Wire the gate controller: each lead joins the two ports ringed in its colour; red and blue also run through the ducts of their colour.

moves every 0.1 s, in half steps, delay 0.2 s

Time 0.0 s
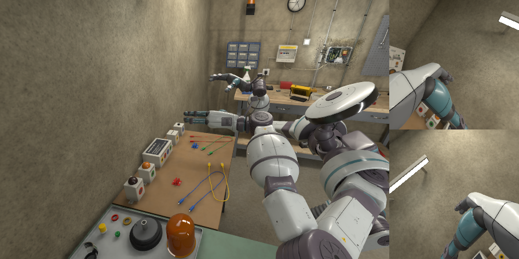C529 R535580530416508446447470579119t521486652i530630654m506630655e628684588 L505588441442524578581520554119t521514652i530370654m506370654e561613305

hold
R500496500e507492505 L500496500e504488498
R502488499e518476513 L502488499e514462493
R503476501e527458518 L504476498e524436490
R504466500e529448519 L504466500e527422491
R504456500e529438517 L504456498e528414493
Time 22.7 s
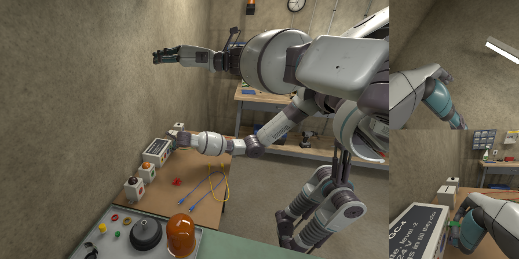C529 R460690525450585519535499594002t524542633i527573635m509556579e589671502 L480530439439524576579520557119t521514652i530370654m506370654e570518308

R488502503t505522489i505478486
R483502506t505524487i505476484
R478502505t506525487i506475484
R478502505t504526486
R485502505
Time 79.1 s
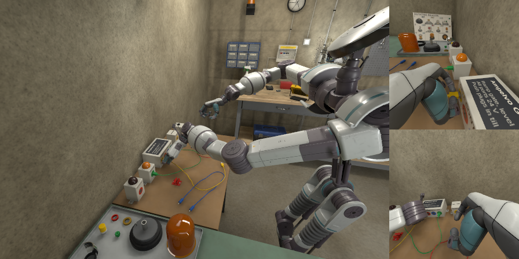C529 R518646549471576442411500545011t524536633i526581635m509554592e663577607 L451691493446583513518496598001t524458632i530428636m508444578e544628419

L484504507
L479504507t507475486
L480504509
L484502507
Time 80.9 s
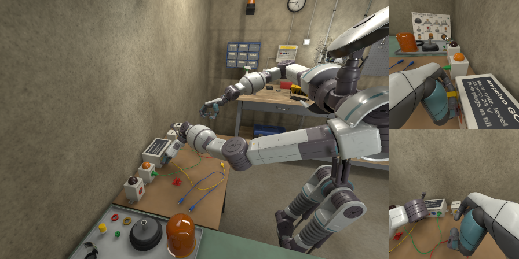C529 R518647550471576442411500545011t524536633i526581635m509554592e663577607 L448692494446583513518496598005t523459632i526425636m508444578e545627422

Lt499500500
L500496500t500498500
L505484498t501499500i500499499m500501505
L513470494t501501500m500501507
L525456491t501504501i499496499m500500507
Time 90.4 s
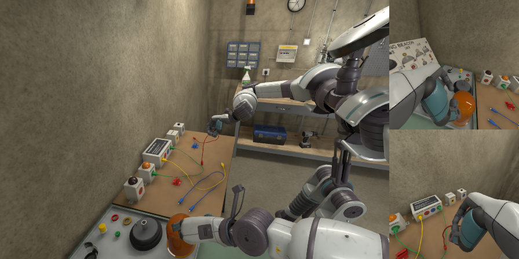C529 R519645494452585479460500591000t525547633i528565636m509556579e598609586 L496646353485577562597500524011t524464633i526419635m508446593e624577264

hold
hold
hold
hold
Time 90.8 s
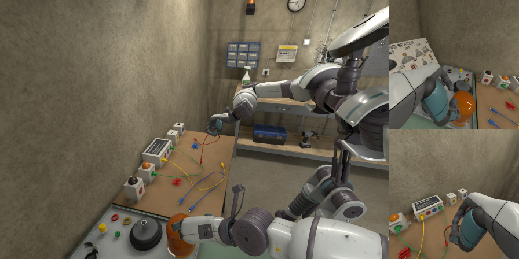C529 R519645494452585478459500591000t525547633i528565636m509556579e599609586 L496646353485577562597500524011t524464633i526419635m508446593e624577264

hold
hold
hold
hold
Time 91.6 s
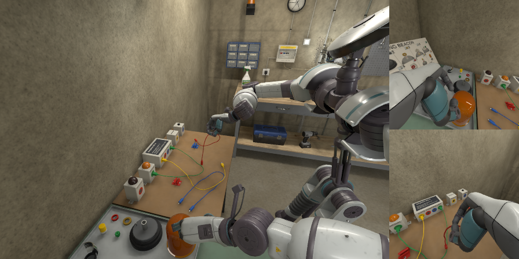C529 R519645494452585478459500591000t525547633i528565636m509556579e599609586 L496646353485577562597500524011t524464633i526419635m508446593e624577264

hold
hold
hold
hold
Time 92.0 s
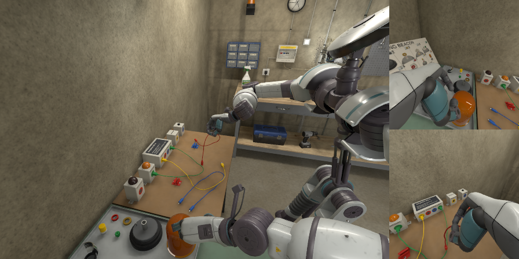C529 R519645494452585478459500591000t525547633i528565636m509556579e599609586 L496646353485577562597500524011t524464633i526419635m508446593e624577264

hold
hold
R502500504500492500500
R504500509500484500500
R506500517500476500500
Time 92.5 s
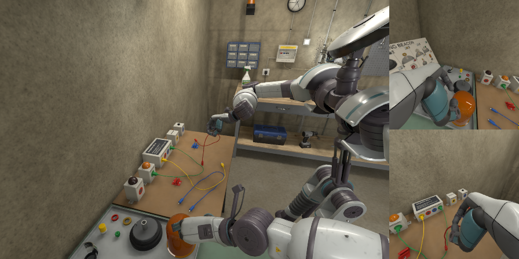C529 R519645494452585478459500591000t525547633i528565636m509556579e600609587 L496646353485577562597500524011t524464633i526419635m508446593e624577264

R507500521500468500500
R511498524500464500500t500508496i502492495
R511498524500462500500t500509495i502491494
R510500522498464501500t500510495i502489494
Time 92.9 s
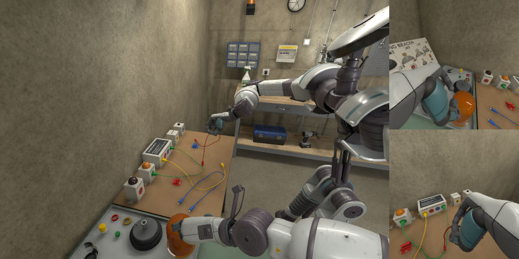C529 R520645497457585470443500582000t525547633i528565636m509556579e612603595 L496646353485577562597500524011t524464633i526419635m508446593e624577264

R510504522498468501500t500511494i502488493
R514514527498478501500t501512494i503487492
R518526531500486500500e558472522
R522532534
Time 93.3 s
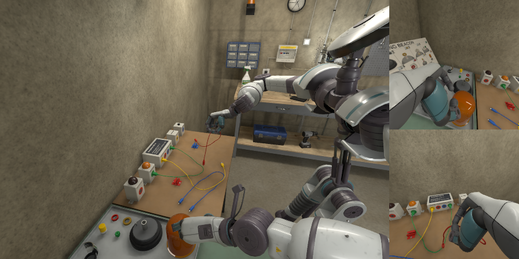C529 R523645501465585461425500567000t525548633i528565636m509556579e627596601 L496646353485577562597500524011t524464633i526419635m508446593e624577264

R525534535498496501500t500509495i502491494
R529536540498496501500t499506497i501494496
R531538545500494500500
R532540547500494500500
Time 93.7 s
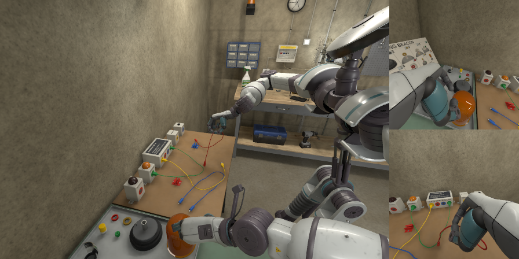C529 R528653509467585459422500563000t525547633i528565636m509556579e638592605 L496646353485577562597500524011t524464633i526419635m508446593e624577264

R532542547499494498500t500506497
R531544545499494498500
R531544543500492500500
R531548543500492500500
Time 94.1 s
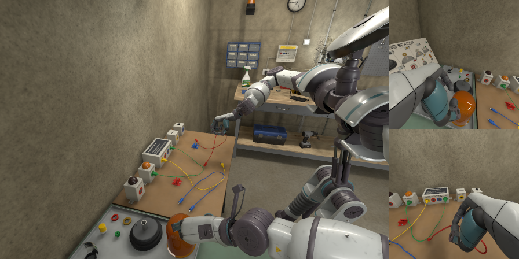C529 R534660517469585457420500560000t525547633i528565636m509556579e651587607 L496646353485577562597500524011t524464633i526419635m508446593e624577264

R531550543500492500500
R530554541500492500500t500507497i502492496
R527554540500490500500i502493496
R526554539500490500500t500508496i502492495
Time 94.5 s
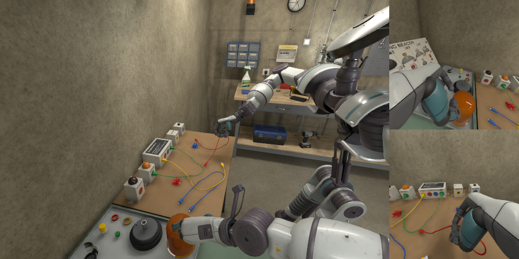C529 R540670526471585456417500555000t525547633i528565636m509556579e659583607 L496646353485577562597500524011t524464633i526419635m508446593e624577264

R525554537500490500500t500509495i501491494
R524556533500490500500t500510495i501490494
R520556530500490500500t500511494i501488493
R519556527500492500500t501512493i502487492
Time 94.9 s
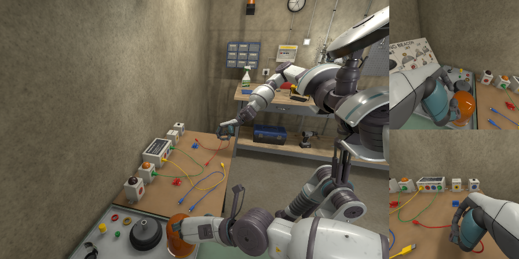C529 R546683534474585454412500548000t525548633i528565636m509556579e663581607 L496646353485577562597500524011t524464633i526419635m508446593e624577264

R515552524500494500500t500513493
R512544517500496500500
R508536512500496500500t500509495i501491494
R505522506t500506497i501494496
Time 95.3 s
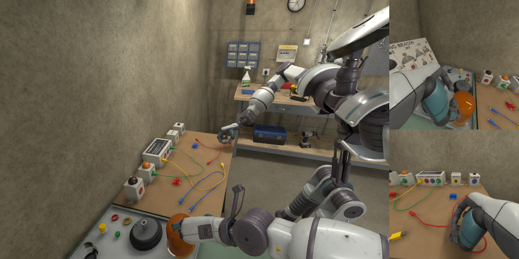C529 R549693538477585452410500544000t525548633i528564636m509556579e663582607 L496646353485577562597500524011t524464633i526419635m508446593e624577264

hold
hold
hold
hold
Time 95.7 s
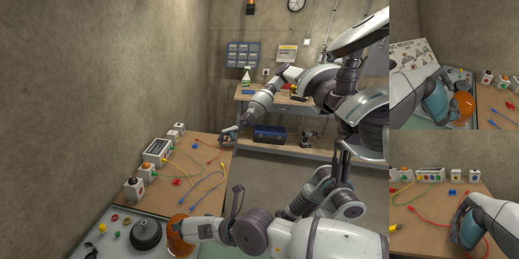C529 R550696540477585452410500543000t525548633i528565636m509556579e662583607 L496646353485577562597500524011t524464633i526419635m508446593e624577264

Rt499503499i500496498m500500501
Rt499491504i498510503m500499506
Rt497478507i495526506m500499511
Rt497474507i495531506m500501509
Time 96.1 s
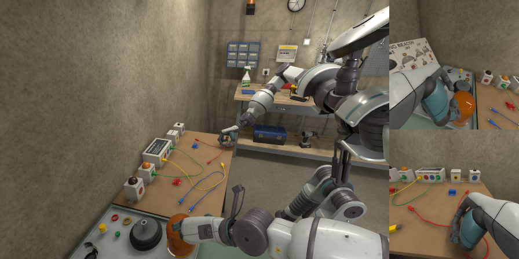C529 R550696539477585452410500543000t524547634i528565636m509556579e662583607 L496646353485577562597500524011t524464633i526419635m508446593e624577264

Rt498480505i497522504m500500508
Rt500490502
hold
Rt501498500
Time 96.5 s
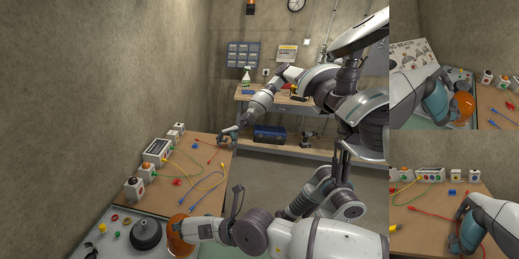C529 R550696539477585452410500543034t522521642i523596643m509555591e662583607 L496646353485577562597500524011t524464633i526419635m508446593e624577264

hold
hold
R495500502
R484498507
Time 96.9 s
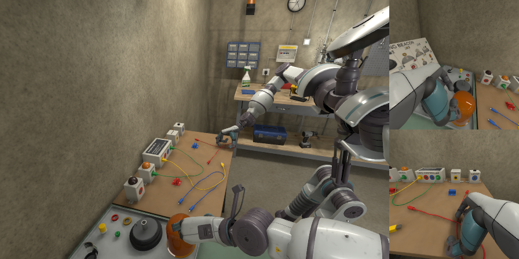C529 R550696539477585452410500543037t523519642i523597643m509554592e662583607 L496646353485577562597500524011t524464633i526419635m508446593e624577264

R480488509
R484470507
R493460503
R498460501
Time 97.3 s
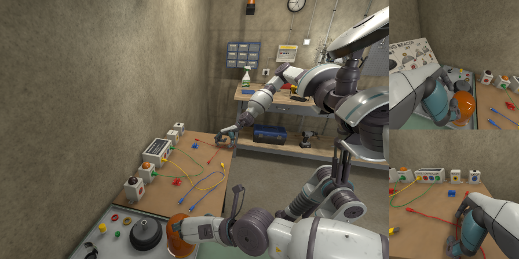C529 R547695541477585452410500543037t523519642i523597643m509554592e662583607 L496646353485577562597500524011t524464633i526419635m508446593e624577264

R500472500
R500486500
R500496500
hold
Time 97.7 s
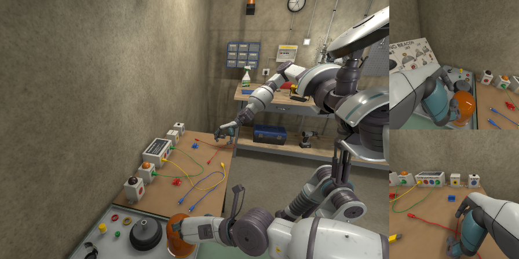C529 R547688541477585452410500543037t523519642i523597643m509554592e664580607 L496646353485577562597500524011t524464633i526419635m508446593e624577264

hold
hold
hold
hold
hold
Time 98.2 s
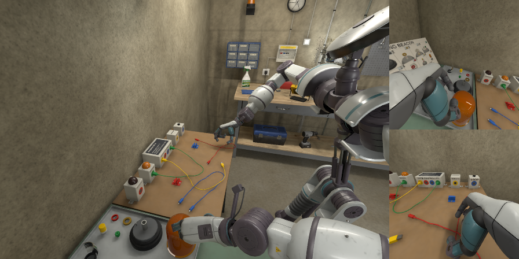C529 R547688541477585452410500543037t523519642i523597643m509554592e665580607 L496646353485577562597500524011t524464633i526419635m508446593e624577264

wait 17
R497500499
hold
hold
hold
hold
hold
hold
hold
hold
R500496500500506500500t500501498i500499498e497500499
R500490500500516500500t501505492i501496493e500498500
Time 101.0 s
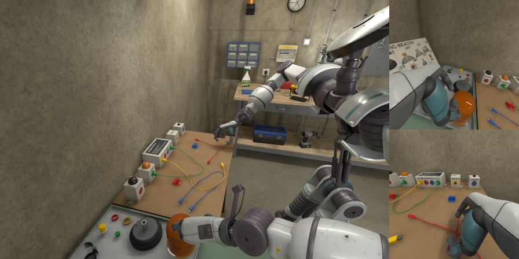C529 R546688541477585452410500543037t523519642i523597643m509554592e664580607 L496646353485577562597500524011t524464633i526419635m508446593e624577264

R496480502500528500500t502508492i502493492e500500500
R495480502500534500500t501510494i502491495e494506501
R488478503500538500500t500510498i501490498e489512500
R483476506500542500500t500507499i501495499e515558493
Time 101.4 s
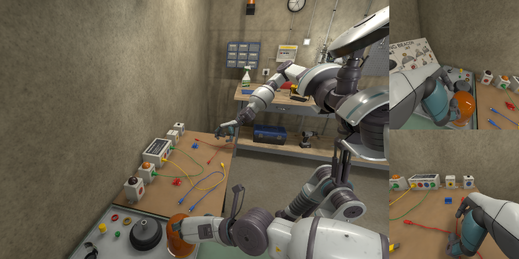C529 R546685542470585456418500557025t524527634i525590636m509554592e664580607 L496647353485577562597500524011t524464633i526419635m508446593e623577264

R482484508502542499500i500495500e454504501 Le501500502
R469464514502550504500t500501500i500497500e485556496
R447428524503564507500e554666465 Le503486501
R462478524502576499500t500501500e544732452
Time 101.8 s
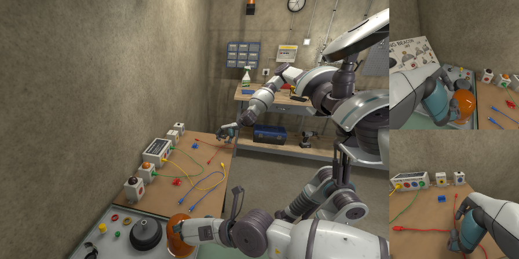C529 R544686542466586461428502569014t524534633i526582635m509554592e662582607 L495644352484577562597501524011t524464633i526419635m508446593e625576264

R433434541503590507500t500499500i500498500
R464516556497604493500t501504498i501494498m500500498
R467526577495616494500t500502500i500499500m500500501
R468516600495624494500t500504499i500498499m499500500
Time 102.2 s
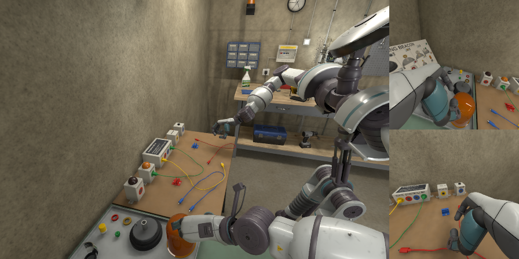C529 R534678536458584466433497574012t524534633i526579635m509554592e656593606 L496646352485577562597500524011t524464633i526419635m508446593e624577264

R482528611494626492500t500500501i500503501m500500501
R492536609493620490500i500502501e496776366
R494540588494604492500e467716374
R481538555497582493500
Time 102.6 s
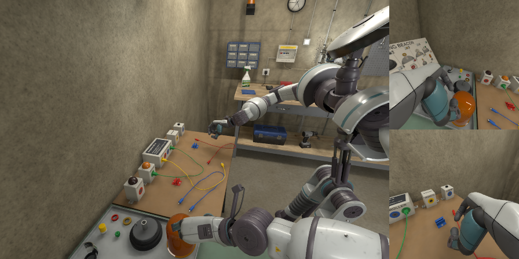C529 R524678547446583487475498597010t524536633i526580635m509554592e655631593 L496646353485577562597500524011t524464633i526419635m508446593e624577264

R464528523501556497500
R459520512504544498500
R466526511504542498500
R469528510504540498500e429544440
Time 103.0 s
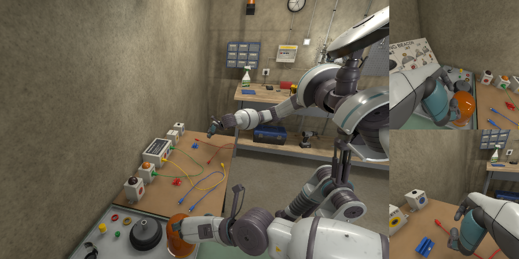C529 R519683556448585510521501598011t524536633i526580635m509554593e643655575 L495646353485577562597500524011t524464633i526419635m508446593e624577264

R475526507502536499500e440530450
R480522505502530499500e453526455
R483518506502524499500e470550428
R485520505500524500500e480582382
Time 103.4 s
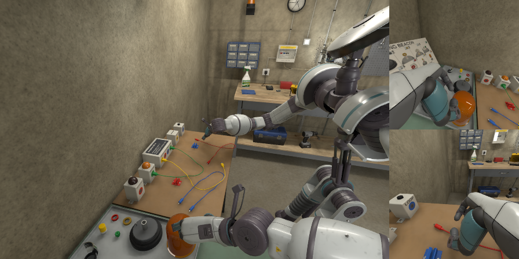C529 R514688558453585523544500590011t524536633i526580635m509554593e631662564 L496646353485577562597500524011t524464633i526419635m508446593e624577264

R488526503500528500500e479592351
R491526504503530501500e472574357
R493524503504526500500e473546392
R495518502503520501500e477526425
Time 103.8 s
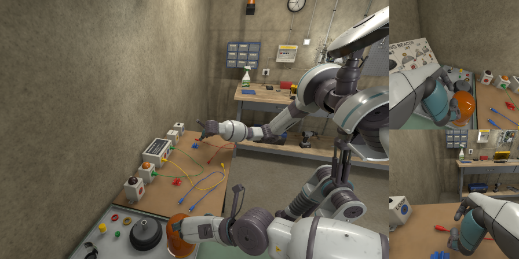C529 R511692560458585531560501580011t524536633i526580635m509554593e626678539 L496646353485577562597500524011t524464633i526419635m508446593e624577264

R496510502e485514452
R500508500502504499500e495510469
Re500506485
hold
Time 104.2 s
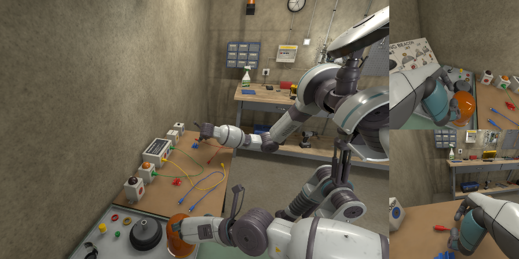C529 R510695560461585535567500574011t524536633i526580635m509554593e623682527 L496646353485577562597500524011t524464633i526419635m508446593e624577264

hold
R500500500
R499500503
R489504509e490502483
R477508517e480506465
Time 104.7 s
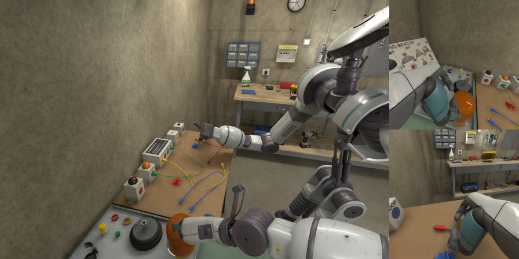C529 R510695560461585536567500574011t524536633i526580635m509554593e623682527 L496646353485577562597500524011t524464633i526419635m508446593e624577264

R465512525e470504459
R462516528e466500463
R467516524e471496476
R479520516
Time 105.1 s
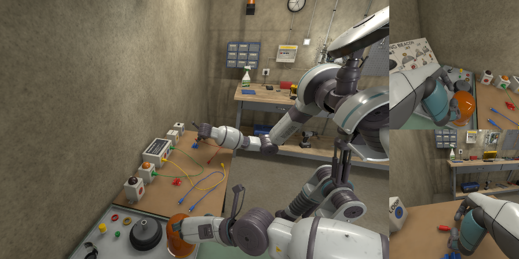C529 R505696564461585536567500574011t524536633i526580635m509554593e617683520 L496646353485577562597500524011t524464633i526419635m508446593e624577264

R491522509
R497522503
R499514498
R500510500
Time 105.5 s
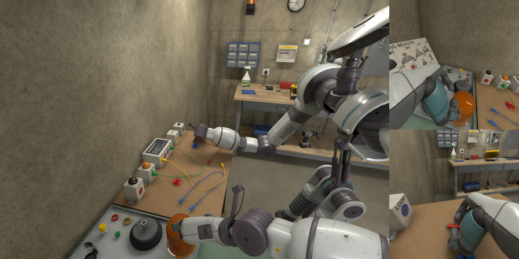C529 R501700567461585536567500574011t525536633i526580635m509554593e615682518 L496646353485577562597500524011t524464633i526419635m508446593e624577264

hold
Rt498499501i499501500
Rt498501501i499499500
Rt498504501i500496500
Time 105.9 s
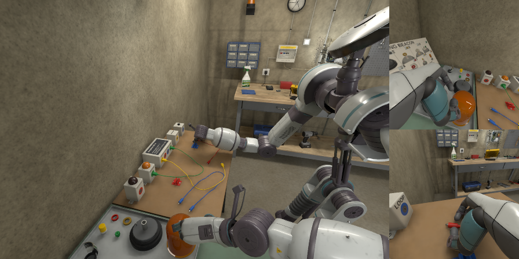C529 R501701567461585536567500574010t526537632i526580635m509554593e616682518 L496646352485577562597500524011t524464633i526419635m508446593e624577264

Rt499504501
Ri501496500
Ri500496500
Ri500496500
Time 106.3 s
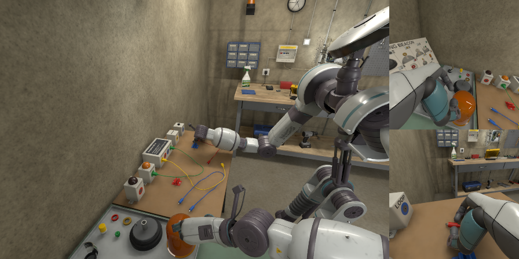C529 R501701567460585536567500574006t526539633i526576635m509554593e616682518 L496646352485577562597500524011t524464633i526419635m508446593e624577264

Rt498502500i500496500
Rt498503500i500496500
Rt498504500i500496500
Rt498499500i500500501
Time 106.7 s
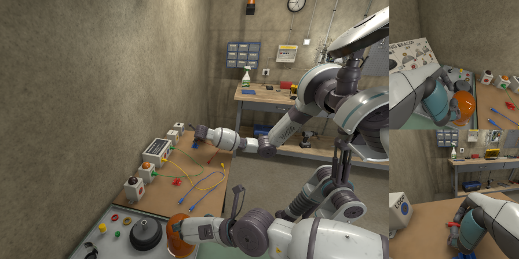C529 R501701567460585536567500574002t526540633i527572635m509554593e616682518 L496646353485577562597500524011t524464633i526419635m508446593e624577264

Rt499505499i501496498m500500498
Rt499509496i501491495m500499496
Rt500513495i502489494
Rm500500496
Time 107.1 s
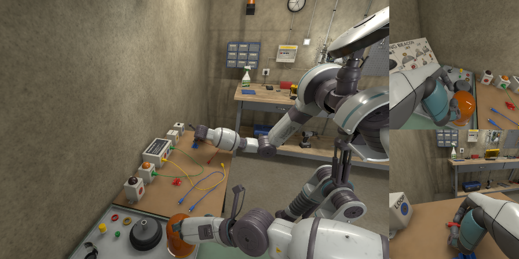C529 R501701567461585536567500574000t526541632i527570635m509554591e616682518 L496646353485577562597500524011t524464633i526419635m508446593e624577264

R501506502i502490495m500500496
R501494502m500500496
R500478500m500500496
R496456491498498501500t500510496i502491496m500500496
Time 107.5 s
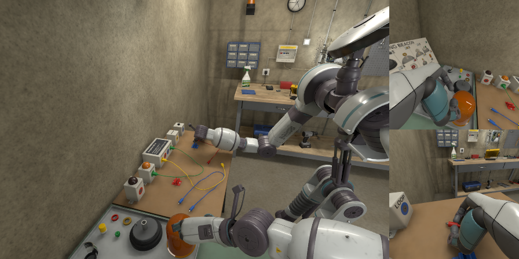C529 R502701567461585536567500574000t526542632i527569634m509554586e616682518 L496646353485577562597500524011t524464633i526419635m508446593e624577264

R491444475495494504500t499506497i501494497m500500496
R486444449494490505500t499505498i500496498m500500496e490498492
R480452426492486506500m500501497e487500482
R473464411489486505500t500505498i501495498e484502470
